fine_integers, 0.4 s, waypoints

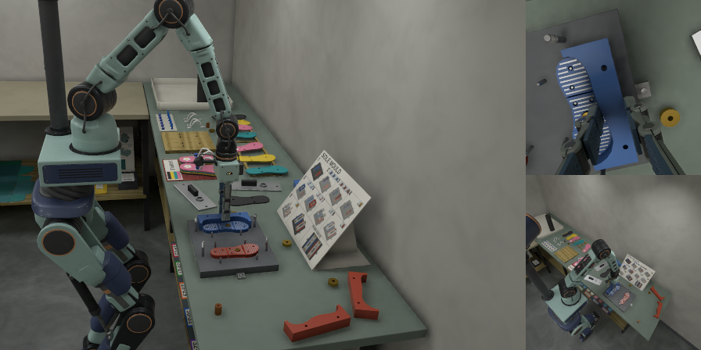R 404 -125 800, 2 0 -100, -1 100 0, 28. Base. Camera 96 -1467 1559, 27 87 -41, 96 -27 8
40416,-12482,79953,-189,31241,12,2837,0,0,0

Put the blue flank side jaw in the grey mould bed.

40473,-12400,79953,-326,31239,15,4337,-2,17,0
